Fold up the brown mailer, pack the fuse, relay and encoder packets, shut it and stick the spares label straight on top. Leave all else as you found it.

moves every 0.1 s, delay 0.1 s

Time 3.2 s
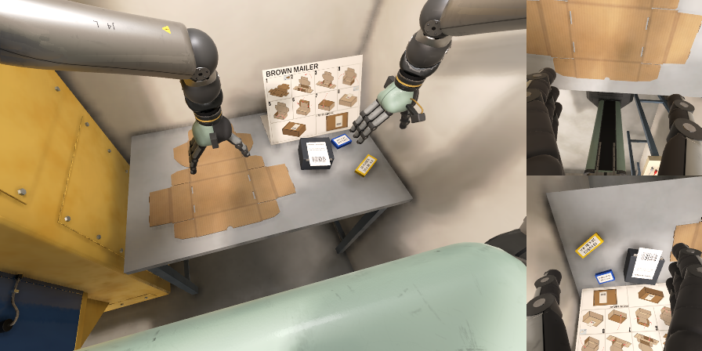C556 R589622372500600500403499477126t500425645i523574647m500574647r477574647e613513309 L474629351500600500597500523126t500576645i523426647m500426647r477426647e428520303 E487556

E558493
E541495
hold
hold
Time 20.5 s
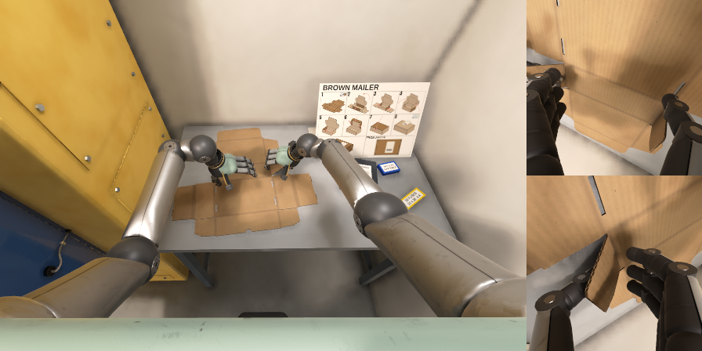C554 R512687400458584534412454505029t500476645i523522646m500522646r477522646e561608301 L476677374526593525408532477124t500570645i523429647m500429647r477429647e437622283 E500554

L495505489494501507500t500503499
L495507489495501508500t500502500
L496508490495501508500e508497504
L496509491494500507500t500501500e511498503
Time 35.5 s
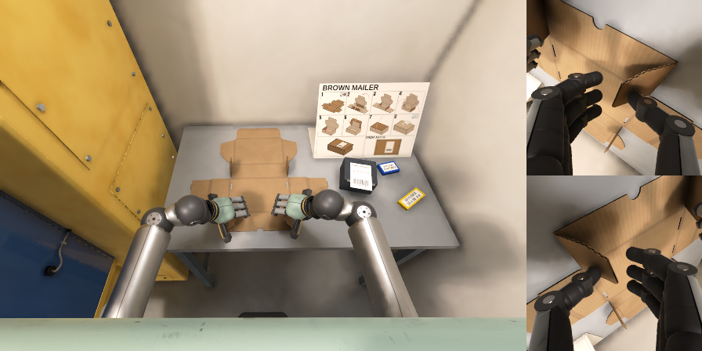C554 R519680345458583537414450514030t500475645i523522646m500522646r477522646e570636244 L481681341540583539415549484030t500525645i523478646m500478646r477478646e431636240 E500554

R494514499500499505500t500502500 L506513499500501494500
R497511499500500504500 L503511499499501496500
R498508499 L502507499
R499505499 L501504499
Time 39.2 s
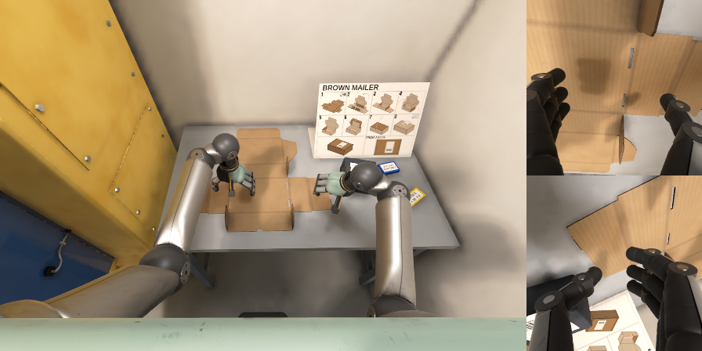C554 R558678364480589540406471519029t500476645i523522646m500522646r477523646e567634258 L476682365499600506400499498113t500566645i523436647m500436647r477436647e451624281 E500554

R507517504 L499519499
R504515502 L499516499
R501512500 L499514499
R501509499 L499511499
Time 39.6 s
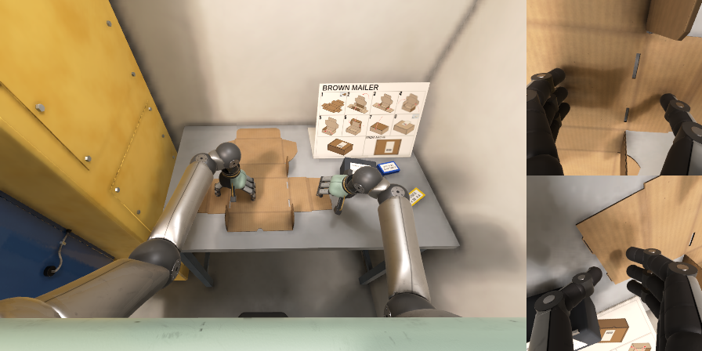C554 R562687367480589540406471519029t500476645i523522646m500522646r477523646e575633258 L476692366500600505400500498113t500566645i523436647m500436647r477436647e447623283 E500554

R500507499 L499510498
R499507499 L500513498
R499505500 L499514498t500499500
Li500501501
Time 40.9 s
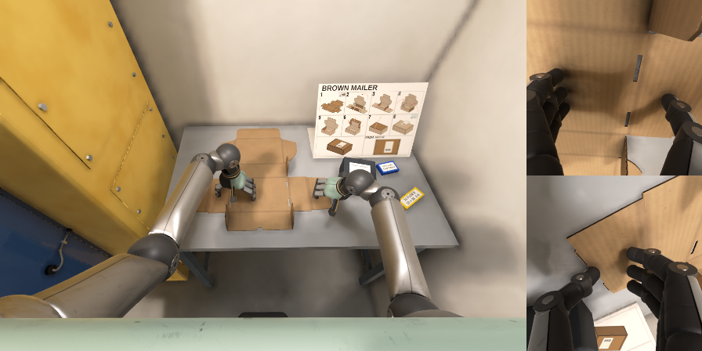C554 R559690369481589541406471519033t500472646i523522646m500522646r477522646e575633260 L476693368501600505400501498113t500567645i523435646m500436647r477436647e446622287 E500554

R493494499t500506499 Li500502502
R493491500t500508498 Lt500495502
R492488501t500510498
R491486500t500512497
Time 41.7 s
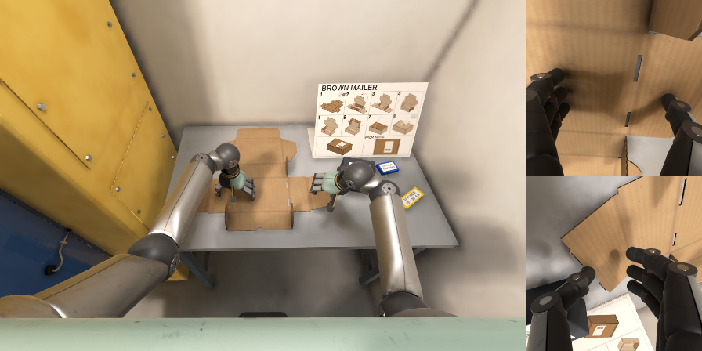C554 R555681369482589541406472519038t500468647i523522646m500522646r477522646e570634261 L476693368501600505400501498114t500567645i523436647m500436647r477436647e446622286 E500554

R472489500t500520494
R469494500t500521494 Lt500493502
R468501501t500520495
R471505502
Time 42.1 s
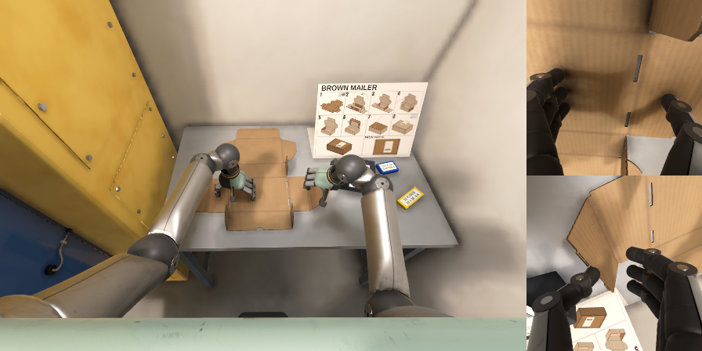C554 R547673369483589541406473519027t500478643i523522646m500522646r477522646e564634262 L476693369501600505400501498114t500567644i523436646m500436647r477436647e446622287 E500554

R493497502t500495502 Lt500493502
R513493501t500489503
R530494502500499504500t500488504 Li500504502
R541499502500497509500 Li500505502
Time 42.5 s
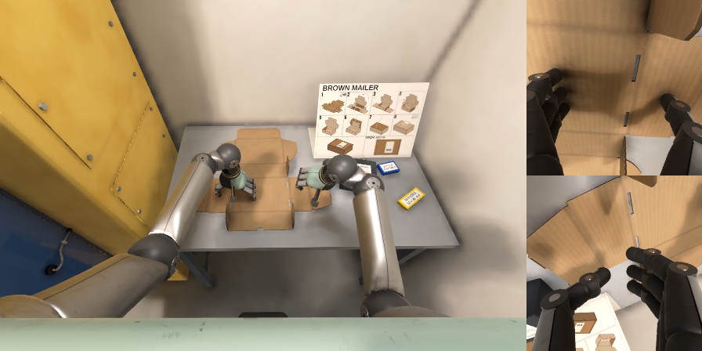C554 R544673368481589541406471519021t500484642i523522646m500522646r477523646e563634262 L476693368500600505400500498112t500566645i523434646m500436647r477436647e447622286 E500554

R543515501499496512500
R540531500499496512500
R529526500499498509500t500498500 Li500506502
R513511501
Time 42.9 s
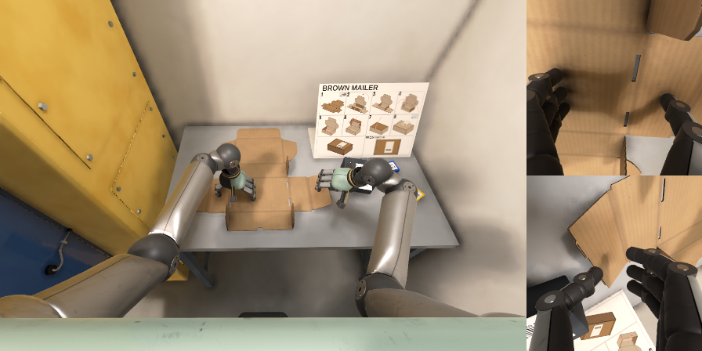C554 R561679369465585539411457514028t500477645i523522646m500523646r477523646e563631269 L476693368500600505400500498112t500566645i523434646m500436647r477436647e447622286 E500554

R501501501t500499500 Li500506502
hold
hold
hold
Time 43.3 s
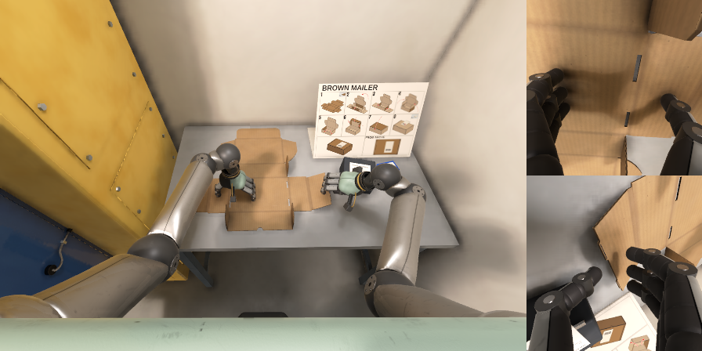C554 R564682368461584538413453514029t500476645i523522646m500522646r477523646e566631270 L476693368501600505400501498113t500566645i523435646m500436647r477436647e447622286 E500554

R500501502 Li500506502
R499503503
Li500507503
hold
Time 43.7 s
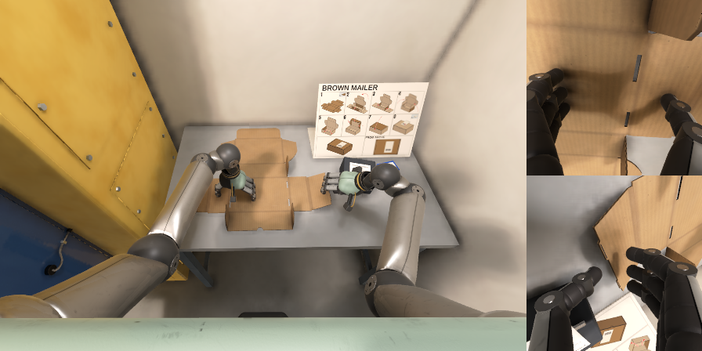C554 R564682369462584538413454514029t500476645i523522646m500522646r477523646e566631270 L476693368501600505400501498113t500567645i523435646m500436647r477436647e446622286 E500554

Lt500492502
hold
R500502501t500501500i500499500m500499500r500499500
R499509500t500505500i500496500m500496500r500496500
R496516499
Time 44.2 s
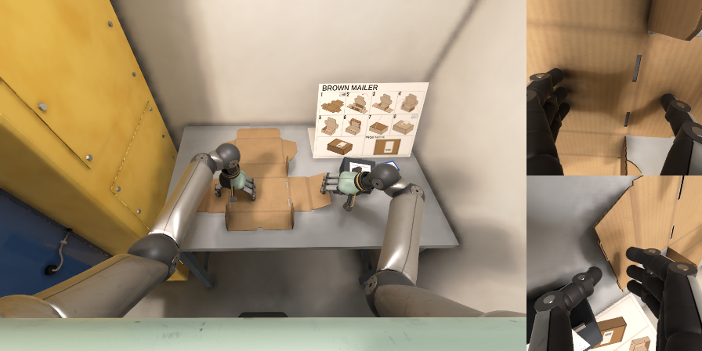C554 R564683369462584538412454514029t500476645i523522646m500522646r477522646e566631270 L476693368501600505400501498113t500566645i523435647m500436647r477436647e447622286 E500554

R485514499i500496500m500496500r500496500e493504491 Li500508503
R476506500t500505500i500496500m500496500r500496500e486504492
R479499500t500504500i500496500m500496500r500496500 Lt500491503i500508502
R489496499501499499500t500499500i500496500m500496500r500496500
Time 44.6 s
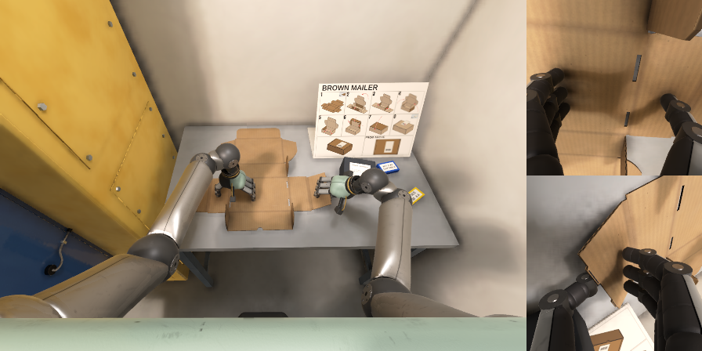C554 R557687369462584538413454514019t500481645i523518646m500518646r477518646e564632267 L476693368501600505400501498113t500566645i523435647m500436647r477436647e447622286 E500554

R494493499504496498500t500498500i500496500m500496500r500496500 Li500509502
R493490499507493496500t500498500i500496500m500496500r500496500
R493488499508492495500i500496500m500496500r500496500 Lt500491502
R493488499508492494500i500496500m500496500r500496500
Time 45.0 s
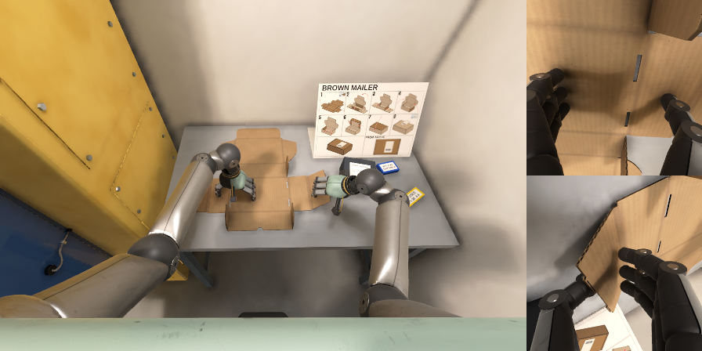C554 R554684368463583542410457504016t500480645i523513646m500513646r477513646e562633264 L476693368500600505400501498113t500567645i523435646m500436647r477436647e446622286 E500554

R491489499508493490500i500496500m500496500r500496500
R489489499508495487500i500496500m500496500r500496500
R485489500509497483500i500495500m500495500r500495500 Lt500490502
R481491500509500480500i500495500m500495500r500495500
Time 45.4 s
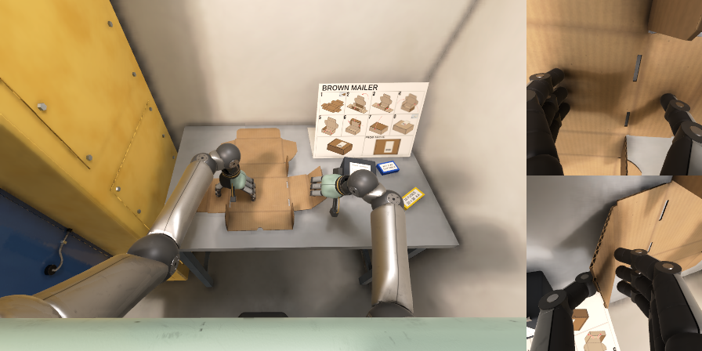C554 R550678367473583549404473492012t500480645i523509646m500509646r477509646e564635256 L476693368500600505400501498113t500566645i523435646m500436647r477436647e447622286 E500554

R478496499506504482500t500503499i500500499m500500499r500500499 Li500509503
R479501499502507485500t500510496i500498498m500497498r500497498 Li500510503
R482506500500508488500t500519492i500494496m500494496r500494496
R484509501500507490500t500524489i500490496m500490496r500490496 Lt500490502
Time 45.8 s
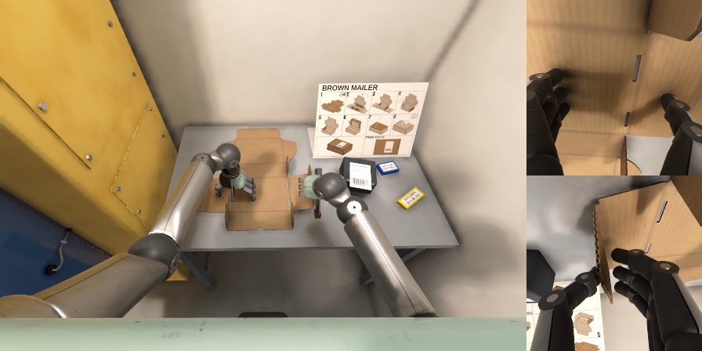C554 R542677367497583556400498497007t500481644i523506645m500505645r477505645e580634252 L476693368500600505400500498113t500566645i523435646m500436647r477436647e446622287 E500554

R486509501500506492500r500492496 Lt500490501
R488505500500504494500r500488495
R492495500500502498500r500486493 Li500511503
R494485501500500502500t500519491r500485493
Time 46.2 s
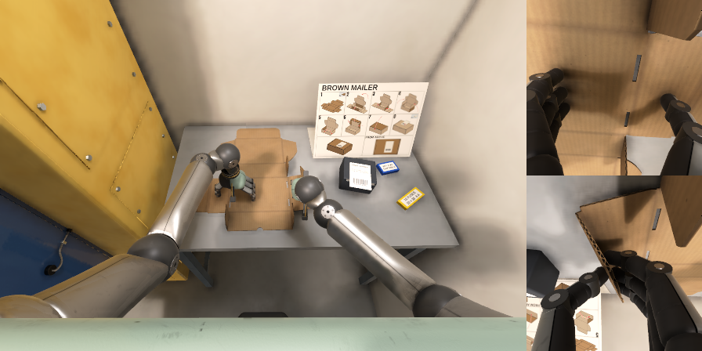C554 R537679367510582556401510504000t500485643i523497642m500502644r477508646e587629263 L476693368501600505400501498113t500566644i523435646m500436647r477436647e446622286 E500554

R493481501500499504500r500484493
R493480501500498504500
R493482501499498504500 Li500512503
R494485501499498504500
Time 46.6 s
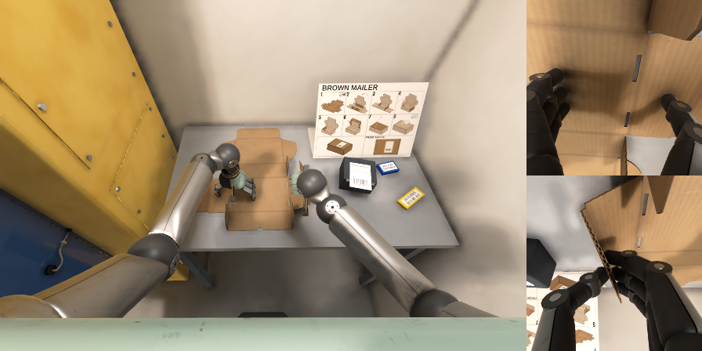C554 R535671367505583556400505501000t500485643i523498642m500502644r477506646e586630262 L476693368501600505400501498113t500566644i523435646m500436647r477436647e446622286 E500554

R496491501500499503500i500496498m500493496 Lt500489503
hold
R500500501
hold
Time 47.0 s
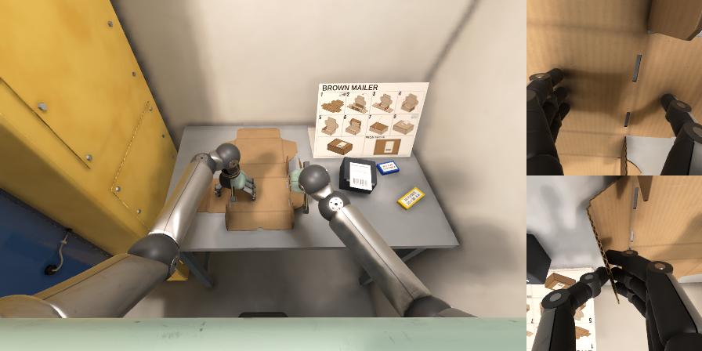C554 R534667367501583556400502499000t500486643i523498643m500502644r477505646e582632259 L476693368501600505400501499113t500566644i523435646m500436647r477436647e447622286 E500554

Li500513503
Lt500488503
hold
Re503498502
Rt500515494m500495498r500490495
R505502501500500502500t500506498i500498499m500498499r500496498e500501496
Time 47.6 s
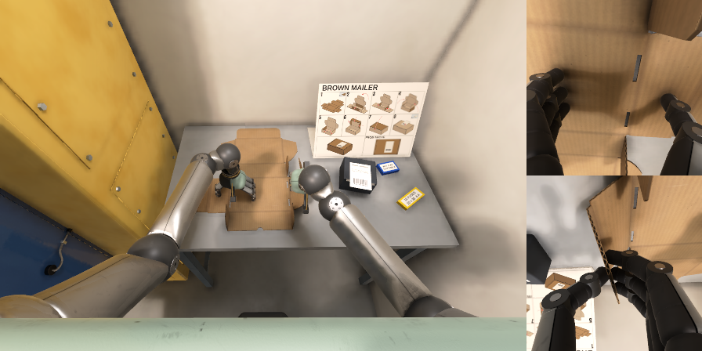C554 R534668367501583556400502499000t500486643i523498643m500502644r477505646e583632259 L476693368501600505400501498113t500566645i523435646m500436647r477436647e447622286 E500554

R510505501500499504500t500499500i500501500m500501500r500501500 Li500514503
R513508501499497505500
R515509501499496506500i500501500m500501500r500501500
R518507502500495508500t500500499i500501500m500501500r500502500 Lt500487503
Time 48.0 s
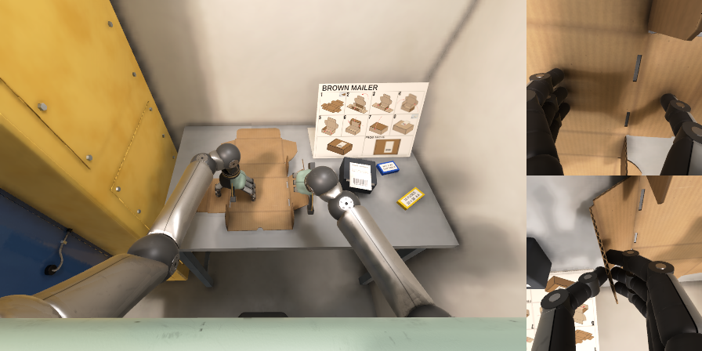C554 R538669367496583555400498496002t500484644i523500643m500503644r477506646e580633254 L476693368501600505400501498113t500567645i523435646m500436647r477436647e446622286 E500554

R521504502500494510500t500498500i500502500m500503500r500503500
R518496501499496509500t500493500i500510501m500509501r500509500
R514487501498499507500t500487501i500520502m500516502r500515501 Li500514503
R509479501t500485501i500521502m500517502r500515501
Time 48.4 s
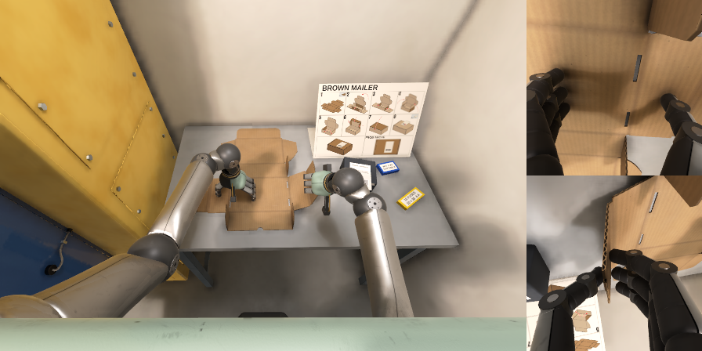C554 R546671367481582554402484489007t500481644i523504644m500506644r477509646e564636250 L476693368501600505400501498113t500566645i523435646m500436647r477436647e447622287 E500554

R502476500t500490501m500514501r500511501
R489484490502500498500t500496500i500507501r500506500 Lt500487503
R475495479506500497500r500503500e527506460 Li500515503
R470506471509500497500t500502500i500501501e552504447
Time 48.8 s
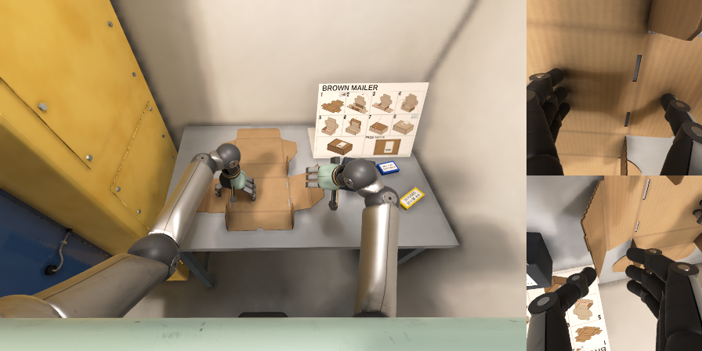C554 R547662365479581555402482489036t500469645i523524646m500522646r477523647e555636251 L476693368500600505400501498113t500566645i523435646m500436647r477436647e447622286 E500554

R470510469510500498500t500502500e563497453 Lt500486502
R471515467512499500500t500503500e561490462
R474524464514498501500t500503500e546487462
R481532468513499501500 Li500516504
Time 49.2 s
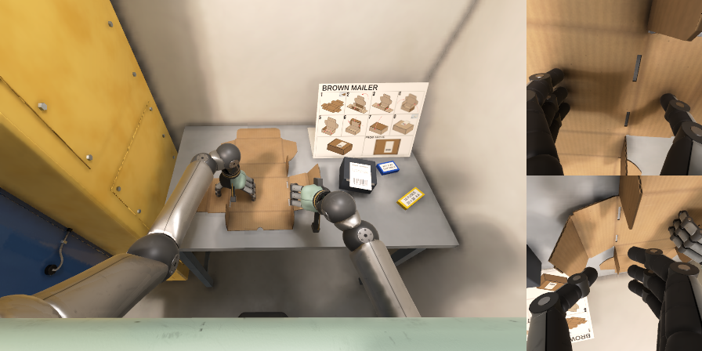C554 R533665352481573566402487486036t500471644i523525647m500524646r477524647e580635231 L476693368500600505400501498113t500566645i523435646m500436647r477436647e446622287 E500554

R487538477510499501500
R492536488507499501500
R496529497503500500500
R499520502t500501501 Li500517504
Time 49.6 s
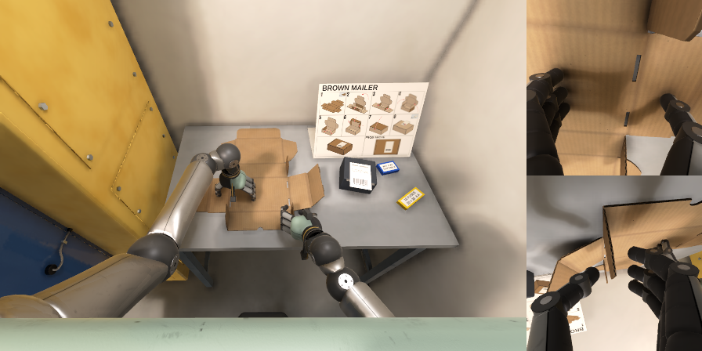C554 R527680342479561576402488483034t500473644i523525647m500524646r477524647e585632220 L476693368501600505400501499112t500566645i523435646m500436647r477436647e447622287 E500554

R499509503
hold
Li500518504
Li500518503
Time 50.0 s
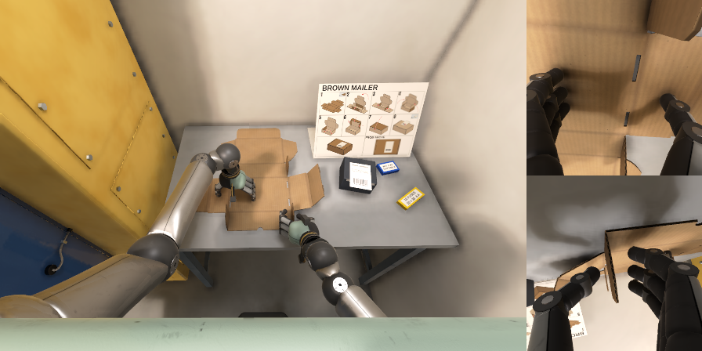C554 R527685342479561577402488483033t500474645i523525647m500524646r477524647e584632221 L476693368501600505400501498112t500566645i523435647m500436647r477436647e447622287 E500554

Lt500487503
Rt500507500m500493501 Li500519503
Rt500518497m500487496
Rt500523492m500487496
Rt500523490m500487495
Rt500521489m500487494
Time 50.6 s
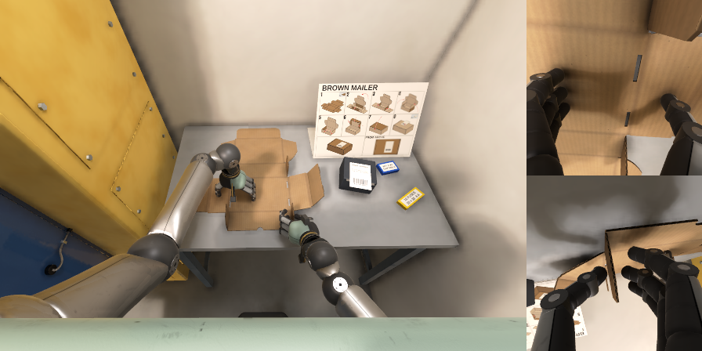C554 R527685342479561577402488483011t500486644i523525647m500514644r477524647e584632221 L476693368501600505400501498113t500567645i523436647m500436647r477436647e447622287 E500554

Rt500518490m500488494
Rt500517490
Rt500517490m500487494
hold
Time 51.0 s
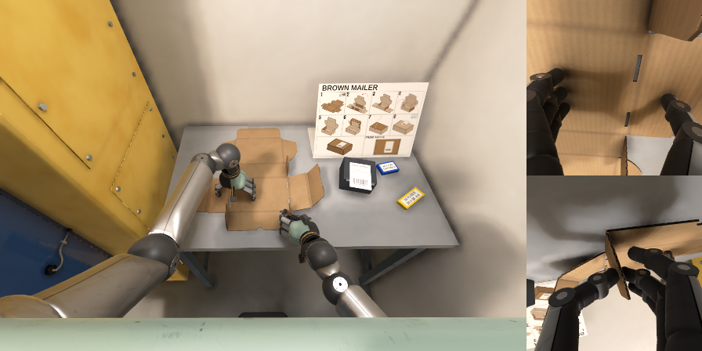C554 R527685342479561577402488483000t500498638i523525647m500513643r477524647e583632221 L476693368501600505400501498113t500567645i523436647m500436647r477436647e447622287 E500554

Rm500485493
Rt500513491m500484493 Li500519503
hold
hold
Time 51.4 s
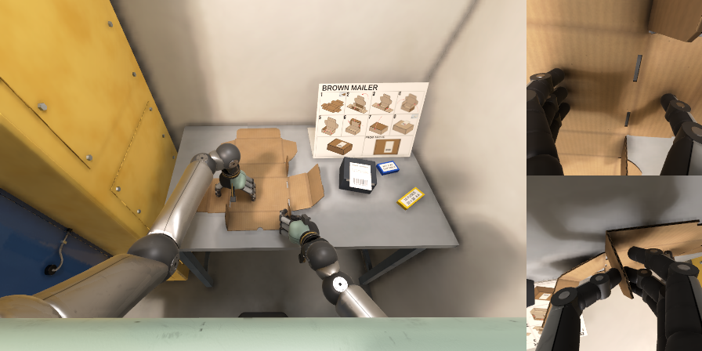C554 R527685342479561577402488483000t500500638i523525647m500514643r477524647e583632221 L476693368501600505400501498113t500567645i523436646m500436647r477436647e446622286 E500554

hold
R500496506495500500500 Lt500485503
R500493512489500500500
R500491514486501500500
R500491514484501499500
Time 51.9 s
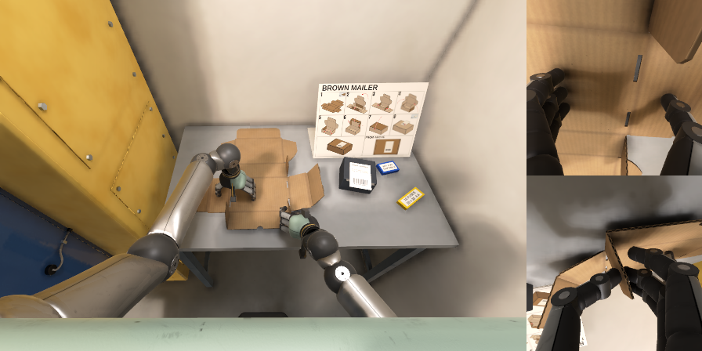C554 R527683344479569570402486484000t500500638i523525647m500514643r477524647e583633224 L476693368501600505400501498113t500567645i523436646m500436647r477436647e446622287 E500554

R500492515482502498500
R499492517482502497500
R499494520486502498500
R499496522489502498500
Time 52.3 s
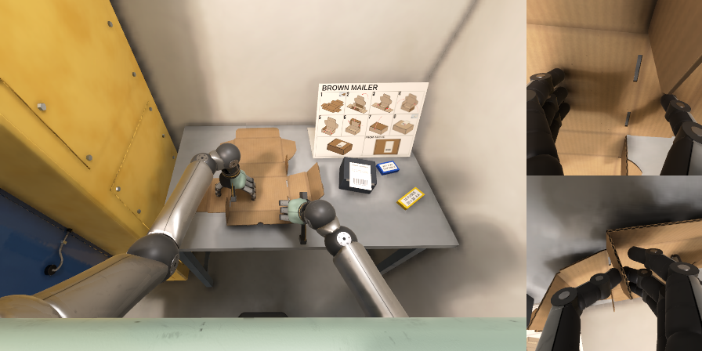C554 R527681349483585551402486489000t500500638i523525647m500514643r477524647e575636235 L476693369501600505400501497113t500567645i523436646m500436647r477436647e446622286 E500554

R499498523490502498500
R499501524490502497500
R499504524489502497500
R499506524489502497500 Lt500484503
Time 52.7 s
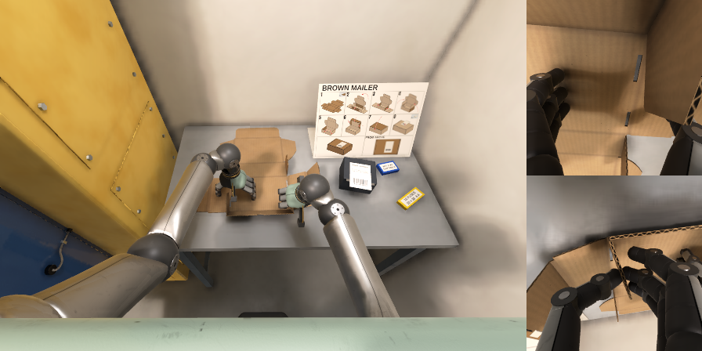C554 R527680357487592537401489493000t500501637i523525647m500515644r477524647e563636249 L476693369501600505400501497113t500567645i523436646m500436647r477436647e446622287 E500554

R498509523490501497500
R499510521491501497500
R499509516493501497500
R499507511496501498500
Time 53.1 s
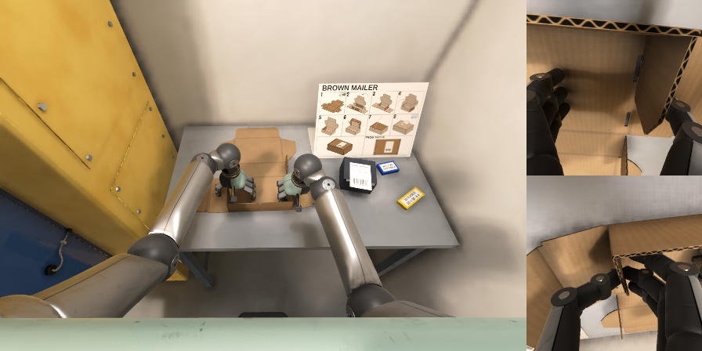C554 R527684365491597523400492496000t500501636i523525647m500516644r477524647e556633264 L476693369501600505400501497113t500567645i523436646m500436647r477436647e446622286 E500554

R499504507498501499500
hold
hold
R499498498503500500500t500508495m500486495
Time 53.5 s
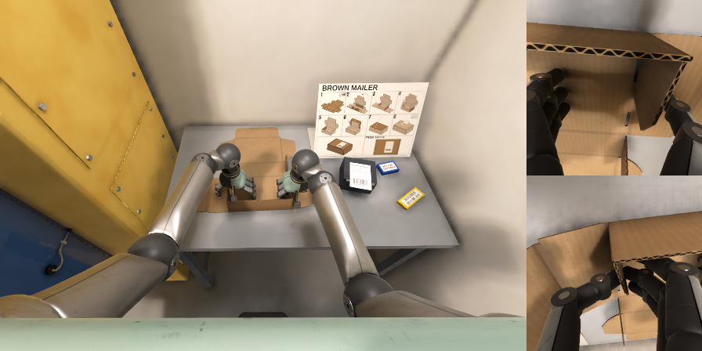C554 R527685367492598520400493496000t500501636i523525647m500516644r477524647e555631269 L476693369501600506400501497113t500567645i523436646m500436647r477436647e446622287 E500554

R499493492506500501500t500503498m500495498
R499492488508500502500t500499500m500501500
R499492485509500503500i500501500r500501500
R499492484509499503500t500499500i500502500r500502500
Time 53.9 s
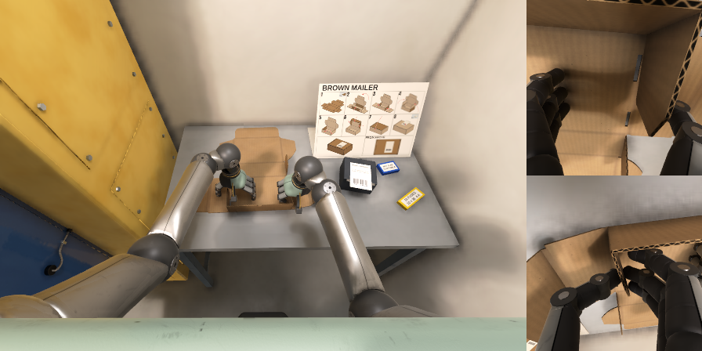C554 R527682362490595529401491495000t500500637i523525647m500518644r477524647e557634262 L476693368501600505400501497113t500566645i523436646m500436647r477436647e447622286 E500554

R500491484508499502500m500501500r500502500 Li500519504
R500486487506500502500t500497500i500504500m500502500r500504500
R499481492505500501500t500488504i500505500m500507501r500505500
R499477496t500479506i500503500m500507501r500504500
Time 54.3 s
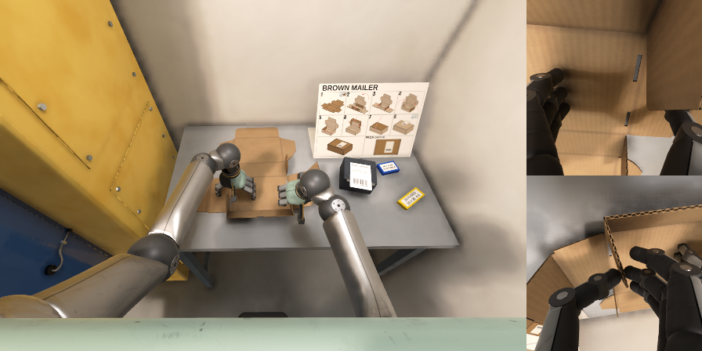C554 R527676356486591539401488493003t500498637i523527647m500519645r477527647e561636250 L476693369501600505400501497113t500566645i523436647m500436647r477436647e447622286 E500554

R500476502t500480507i500501500r500501500
R500482518498501498500t500484505i500498500m500503501r500499500
R500490535496502495500t500490503m500500501r500498500 Li500520503
R500495546495502494500i500497500r500497500
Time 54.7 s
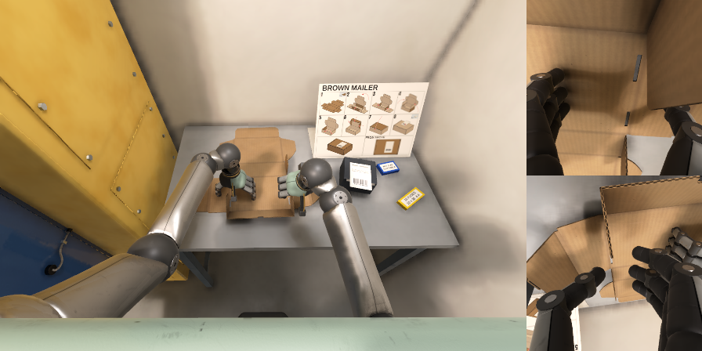C554 R527667361489591539401490494029t500479644i523529647m500525646r477529647e559636253 L476693369501600506400501497112t500566645i523435647m500436647r477436647e447622287 E500554

R501496552495503493500i500497500r500497500
R500499552494503494500i500497500r500496500
R500503551494502496500
R498510548494501498500t500499500
